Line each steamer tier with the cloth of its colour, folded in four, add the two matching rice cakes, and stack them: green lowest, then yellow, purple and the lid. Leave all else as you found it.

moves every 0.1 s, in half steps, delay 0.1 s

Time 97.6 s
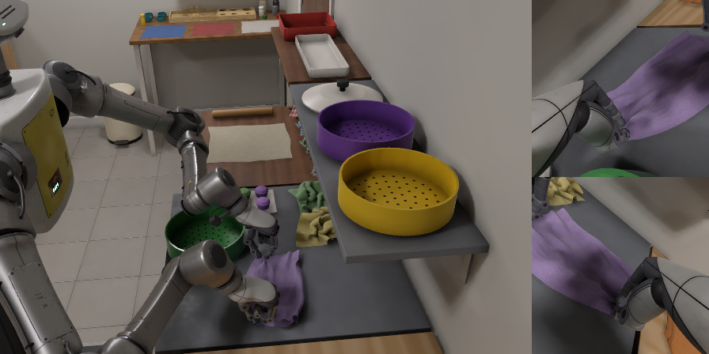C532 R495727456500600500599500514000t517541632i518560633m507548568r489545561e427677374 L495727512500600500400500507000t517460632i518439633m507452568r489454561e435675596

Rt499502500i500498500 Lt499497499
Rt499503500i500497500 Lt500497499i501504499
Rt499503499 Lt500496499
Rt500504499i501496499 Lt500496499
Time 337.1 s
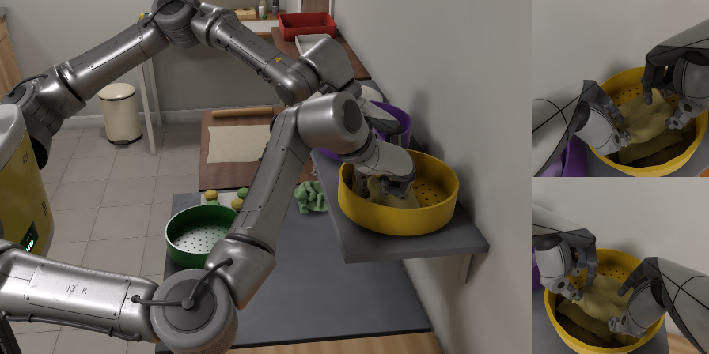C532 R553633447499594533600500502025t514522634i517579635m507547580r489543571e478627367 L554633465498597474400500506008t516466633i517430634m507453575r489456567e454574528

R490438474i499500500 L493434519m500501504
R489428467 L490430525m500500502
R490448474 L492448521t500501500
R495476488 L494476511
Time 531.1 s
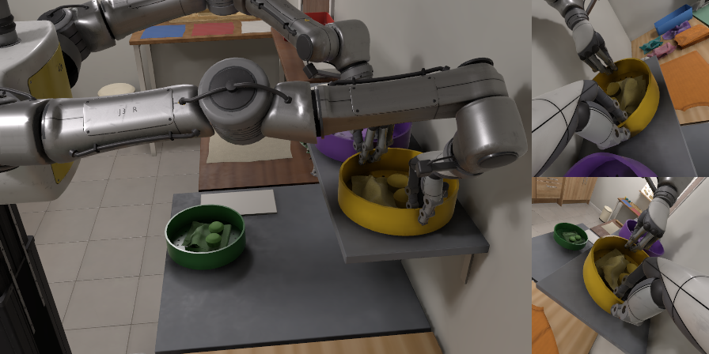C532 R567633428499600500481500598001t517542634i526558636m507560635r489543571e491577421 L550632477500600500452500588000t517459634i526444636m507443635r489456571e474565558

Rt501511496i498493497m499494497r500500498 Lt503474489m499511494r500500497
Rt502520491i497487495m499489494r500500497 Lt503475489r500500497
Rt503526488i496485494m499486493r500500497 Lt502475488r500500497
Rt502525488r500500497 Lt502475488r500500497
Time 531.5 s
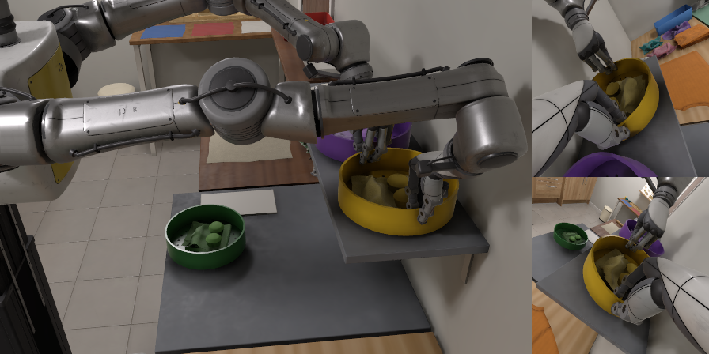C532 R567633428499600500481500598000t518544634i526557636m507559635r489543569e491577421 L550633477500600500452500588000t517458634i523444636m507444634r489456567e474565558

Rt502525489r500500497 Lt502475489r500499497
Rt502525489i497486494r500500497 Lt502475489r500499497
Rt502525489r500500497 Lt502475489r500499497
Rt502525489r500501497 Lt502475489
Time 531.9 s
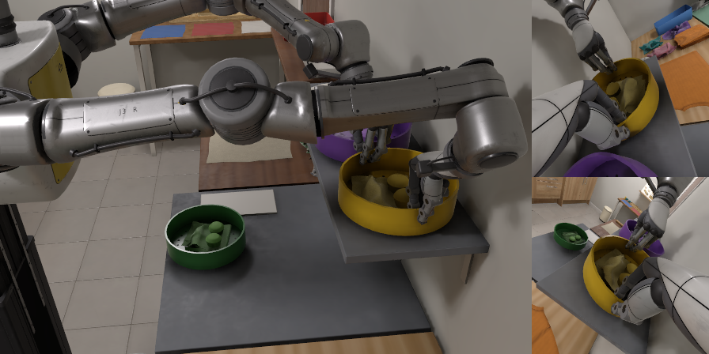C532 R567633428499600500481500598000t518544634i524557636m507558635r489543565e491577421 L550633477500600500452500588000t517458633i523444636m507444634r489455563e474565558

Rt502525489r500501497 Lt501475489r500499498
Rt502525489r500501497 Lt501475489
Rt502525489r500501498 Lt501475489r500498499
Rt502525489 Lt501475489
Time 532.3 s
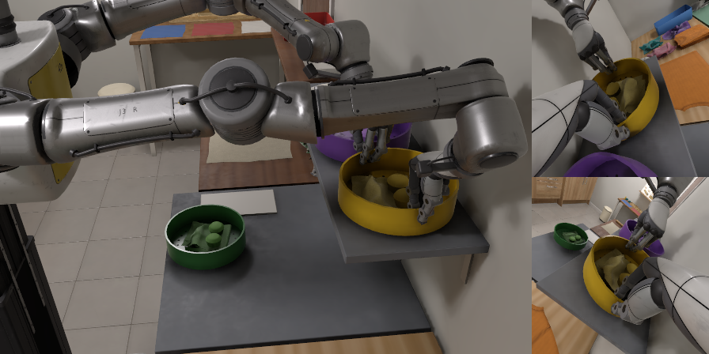C532 R567633428499600500481500598000t518544634i524557636m507558635r489545562e491577421 L550633477500600500452500588000t517458633i523444636m507444634r489454561e474565558

Rt502525489r500502499 L494496503t501475489
Rt501525489 Lt501475489
Rt501525489 Lt501475489
Rt501525489 Lt500475489
Rt501525489 Lt500475489
Rt501525489 Lt500475489
Rt501524489i498486494 Lt500475489
R489494502t501524489 L494492503t500475489
R486488502t501524489 L491488502t500475489i498515494
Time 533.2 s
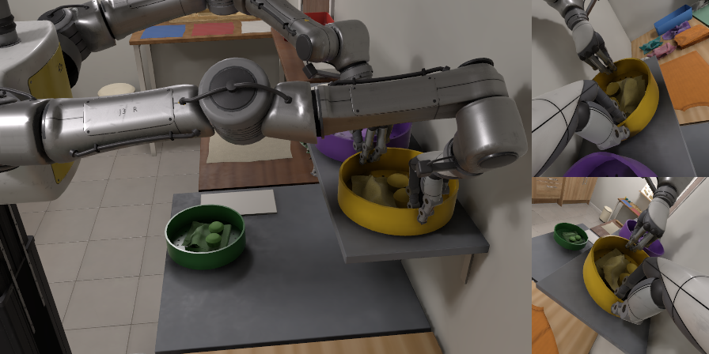C532 R567633428499600500480500598000t518544634i525557636m507558635r489547560e491577421 L550632477500600500452500588000t517457633i523444636m507444634r489453560e474565559

R486484502t501525488i497487494 L491484502t499475489
R486482502t501525488 L491482502t499476489
R484482501t501525488 L490482501t499476489
R484482501t500524488 L490484501t499476489
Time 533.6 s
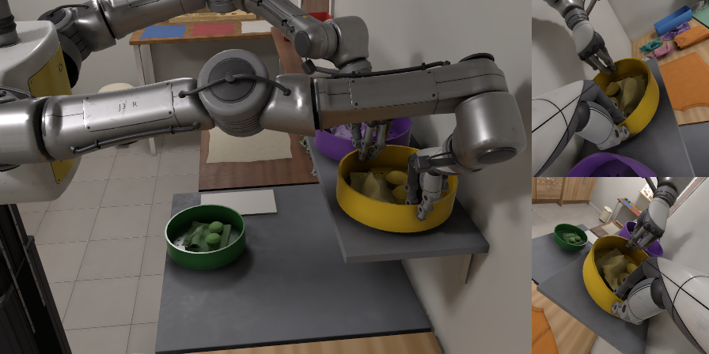C532 R566631428499600500481500598000t518545634i526557635m507559635r489547560e490574423 L549630477500600500452500588000t517457633i523444636m507443634r489453560e474564559

R486484502t500524489 L490484501t499476489
R489486502t500524489 L491482502t499476489
R487492498t500525489 L493486501t499475489i499514494
R487496498t500525489 Lt499475489
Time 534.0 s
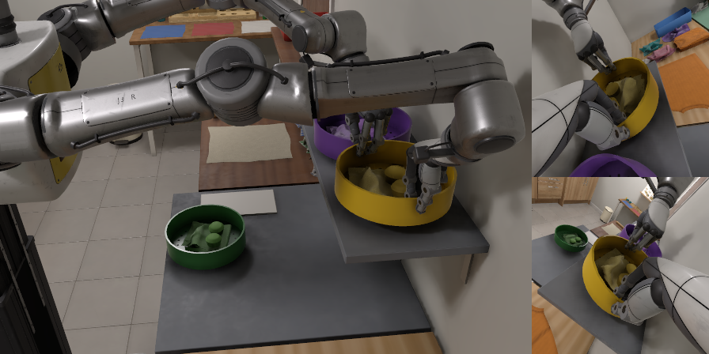C532 R565627428500600500480500598000t518544634i526557635m507558635r489547560e490571425 L548627477500600500452500588000t517458633i523444636m507444634r489453560e473562560

Rt500525489 Lt498475489i498513494
Rt500525489 Lt498475489i496511495
Rt501525488 Lt499474489
Rt501525488 Lt499475489
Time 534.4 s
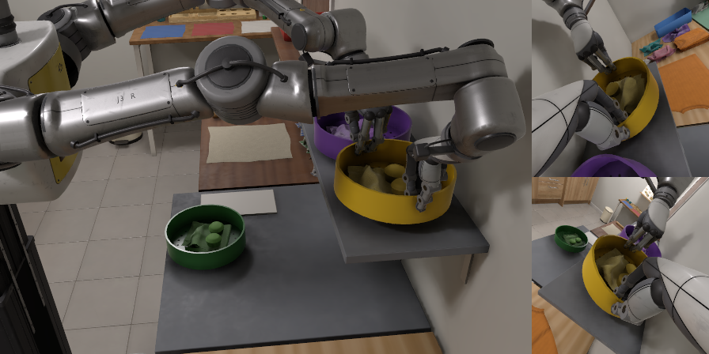C532 R565627428500600500480500598000t517544634i526556635m507558635r489547560e490570425 L548627477500600500452500588000t517458633i526444636m507444634r489453560e473562560

Rt500525488 Lt499475489i497512495
Rt500525489 Lt499475489
Rt500525489e505524490 Lt498475489
Rt500525489i497488495 Lt499475489m499509495
Rt500525488 Lt499474489
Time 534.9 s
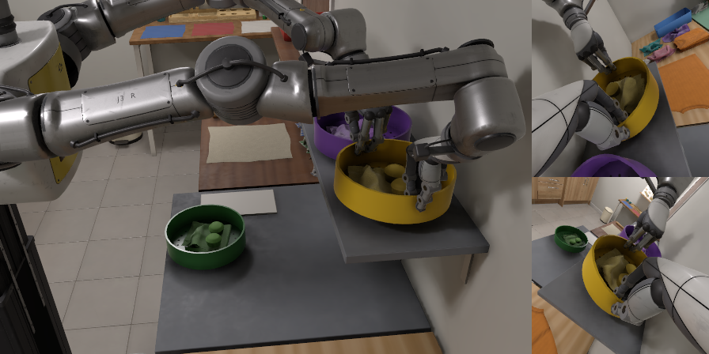C532 R565626428500600500480500598000t517544634i526556635m507558635r489547560e490571426 L548627477500600500452500588000t517458634i527444636m507444634r489453560e473562560

Rt500526488 Lt499474489
Rt500526488i496489495 Lt499474489
Rt500526488 Lt499474488
R489500497t500526488 Lt499474488
Rt500526488 Lt499474488
Rt500526488i497488495 L496496501t499474488
R494496497t500526488 L501492501t499474489
R499492499t500526488 L506488503t499474489
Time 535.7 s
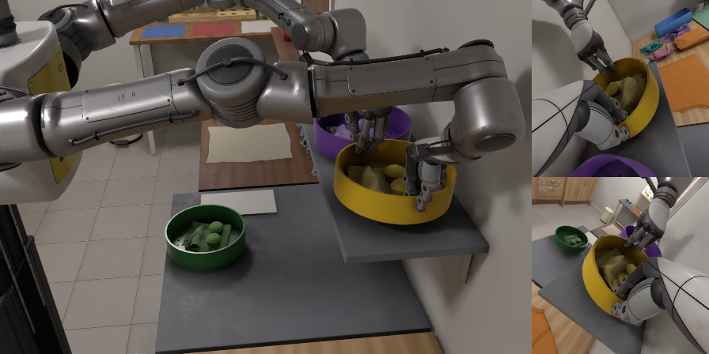C532 R565627428500600500480500598000t517544634i526556635m507558635r489547560e490571426 L548627477500600500452500588000t517458634i527444636m507444634r489453560e473562560

R505486506t500525489 L508488503t499475489
R504486504t500525489e501558421 L508486503t499476489m499511494
R497488503t500525489e499552436 L506490503t499476489
Rt500525489e497526470 Lt499475489i495513495
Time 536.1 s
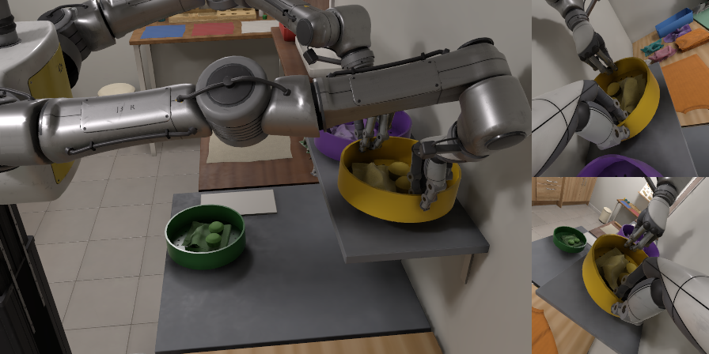C532 R567626428498600500481500598000t518544634i526557635m507558635r489547560e490577416 L550625477500600500452500588000t517457633i528444636m507443635r489453560e474562558

Rt500525489 Lt499476489
Rt500525489 L494496505500500500500t499476489i495514494
Rt500525489 L494496505t499476489
Rt500525489 Lt499476489
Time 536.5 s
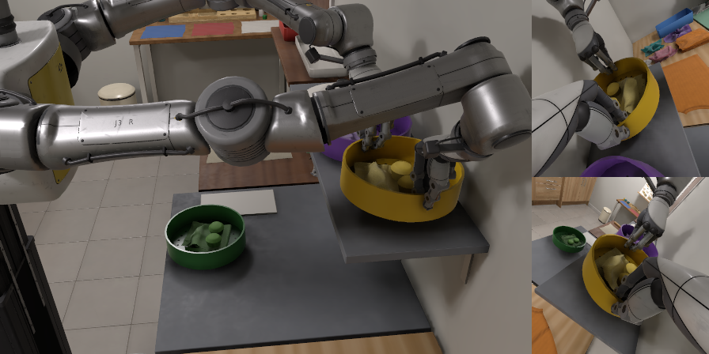C532 R568625428499600500481500598000t518544634i526557635m507558635r489547560e490580412 L551625477500600500452500588000t517457633i526443636m506443635r489453560e474563558

Rt500525489 Lt499476489
Rt500525489e498514491 L494498503t499476489
R477496502t500525489 L483498502t499476489
R465498500t500525488 L472498501t499476489m499510495
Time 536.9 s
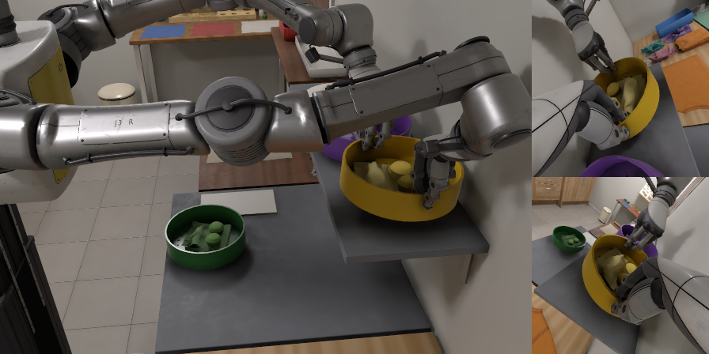C532 R568625428499600500481500598000t518544634i526557635m507558635r489547560e490581412 L551625477500600500452500588000t517457633i527444636m506443635r489453560e474563558

R452500495t500525488 L463498498t499476489
R451498496t500525488 L456498496t499476489
R450498499t500524488e480534448 L453498499t499476489
R449498500t500524489e480530451 L452498503t499476489e491482511
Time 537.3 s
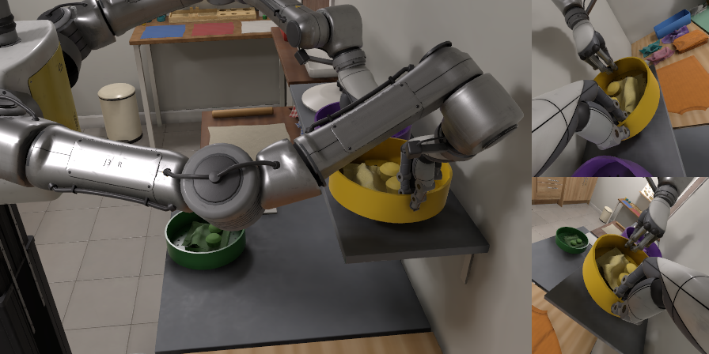C532 R561625427500600499481500598000t518544634i526557635m507558635r489547560e486596393 L545625476500600500452500588000t517457633i527444636m506443635r489453560e472560562

R445496501500502500500t500525489e474528448 L450496505500502500500t498476489
R443496500t500524489e473516446 L446498503t498476489
R439496501501502501500t500524489e470510446 L445498504500502500500t498476489
R436496501501502501500t500524489 L443498506500504500500t498476489
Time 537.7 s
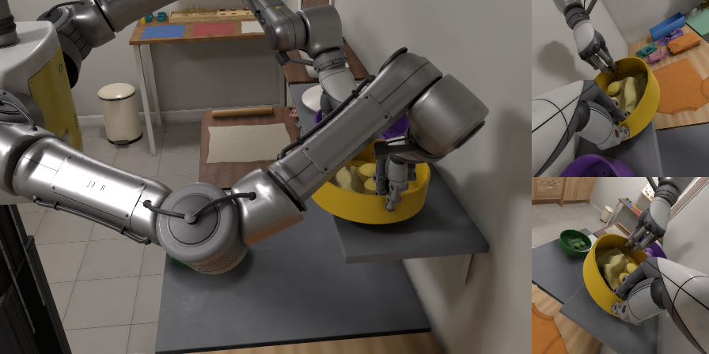C532 R551626427500600499482501598000t518544633i526557635m507558635r489547560e480603379 L535625476500600499453501588000t517457633i527444636m506443635r489453560e469554566

R436496504501502501500t500524489 L443496508t498476489m500511494
R437498505501504501500t500524489 L443498511501504501500t498476489
R437498508t500524489 L446498511501504501500t498476489i495514494
R439498507500504500500t500524489 L446498511500504500500t498476489
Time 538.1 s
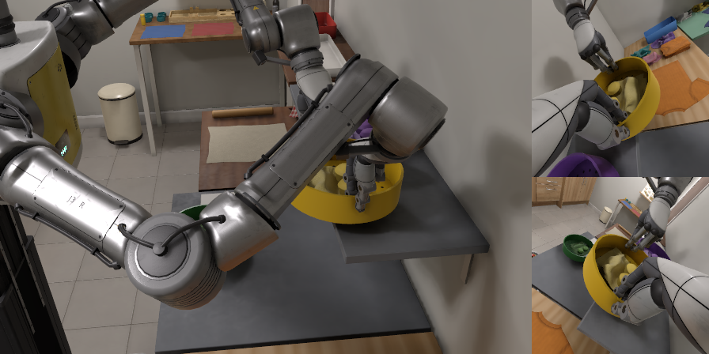C532 R538626427500600500484500599000t518544633i527557635m507558635r489547560e473606368 L524625477500600500455501589000t517457633i527444636m507443635r489453560e465549571

R440498508t500524489 L446498511500504500500t498476489
R440498511501502501500t500524489 L445500514501504501500t498476489i497516493e485488519
R440498514501504501500t500524489 L447500519501504501500t498477490e483486520
R435498518500504500500t500524489 L445500523500504500500t498477490e480490526
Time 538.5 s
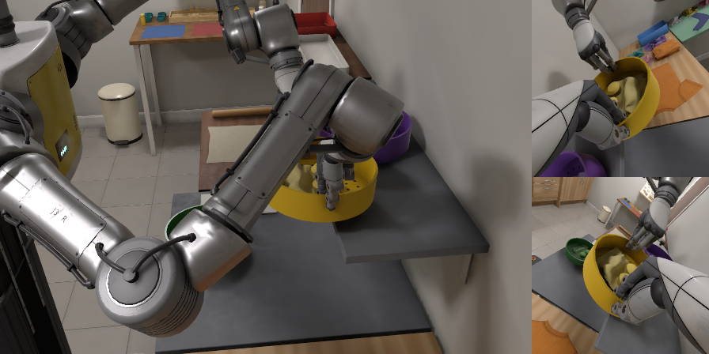C532 R527626429500600500487500599000t518544633i527557635m507558635r489547560e466609361 L513625479500600500458501591000t517457633i524443636m507443635r489453560e461546576

R434498522500504500500t500524489 L443500527500504500500t498476490i496515494e480494532
R435500526500504500500t500524489 L442502531500504500500t498476490e479496533
R438500529501504501500t500524489 L444502534501504501500t498476489
R439502531501504501500t500524489e489516494 L447504537501506501500t498477489i497515493
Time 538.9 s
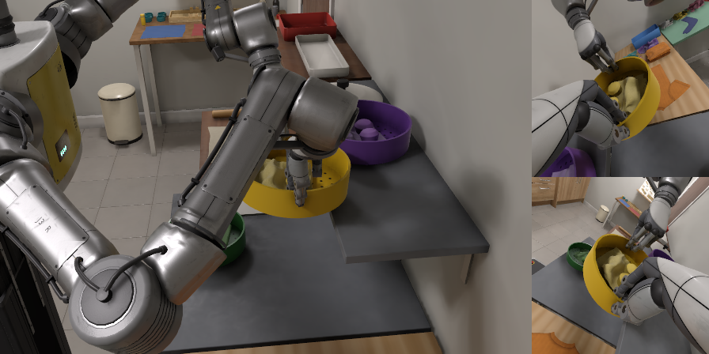C532 R514626433501600500490500600000t518544633i527557635m507558635r489547560e461611355 L502626484501600499460501592000t517457633i525444636m507443635r489453560e456543582

R443500533500504500500t500524489e493516498 L451502539t497477489
R447502534499504501500t500524489e498518504 L454504539500504500500t497477490
R453502534t500524489e501512504 L460504539t497477490i495514494
R460504536500502500500t500524489 L465506542501504501500t497477490i495514494
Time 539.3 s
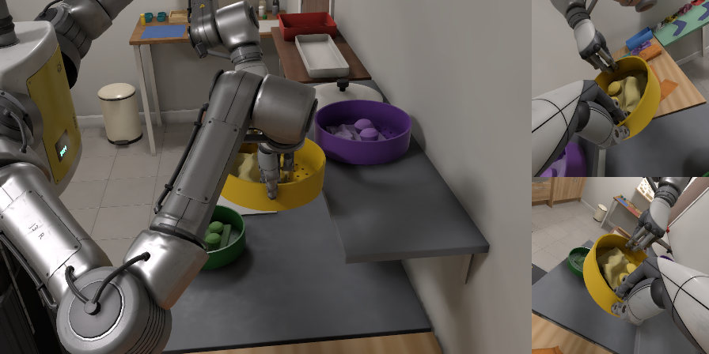C532 R502627439500600500493500600000t518545633i527557635m507558635r489547560e458614354 L492626491501600499463501593000t517457633i527444636m507443635r489453560e451543590

R467506538500502500500t500524489 L471508542t497477490
R473510538t500524489 L477514543501502501500t497477490i497516493
R477518540500502500500t500524489 L481520544501502501500t497477490
R481526542t500524489 L485528546t497477490i496515494
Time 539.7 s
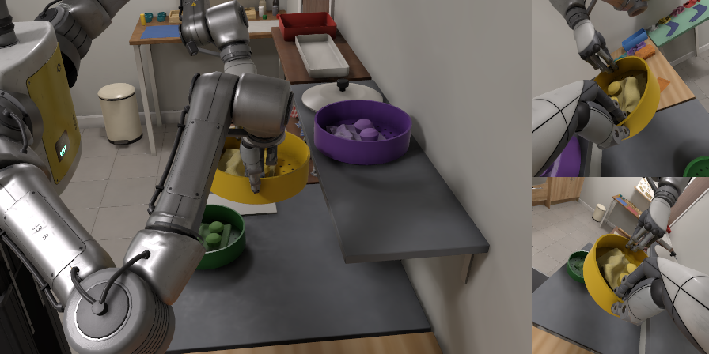C532 R495629447500600500495500600000t518545633i527557636m507558635r489547560e459616355 L486628498500600499465501594000t517457633i526443636m507443635r489453560e445545598

R481534544500502500500t500523489 L485536549500502500500t497477490i494514495
R482540546t500523489 L486544550t497477490
R483546547t500523489 L487548552500502500500t497477490i494514494
R483552547500502500500t500523489 L487552552503502500500t497477490i495515493e486526526
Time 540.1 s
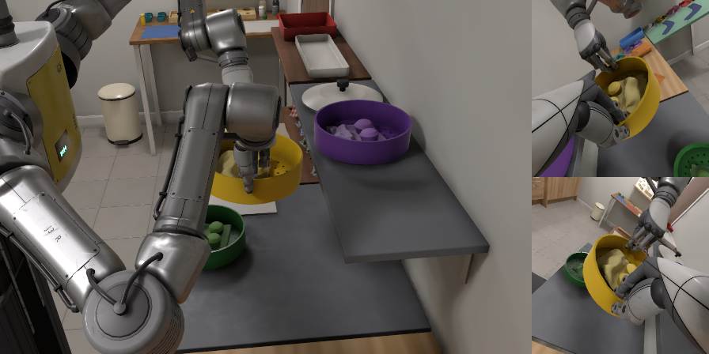C532 R492636456499600500496500600000t518545633i527557636m507559635r489547560e462621360 L484636508500600499466501594000t517457633i526443636m507443635r489453560e441550605

R483554547t500523490 L485556552503502500500t497477490e486526523
R482556546t500523490 L486558550t497477490i497516493
R481558547t500523490i496486494 L486558550t497478490
R481558547t500523489 L485558552500502500500t497478490
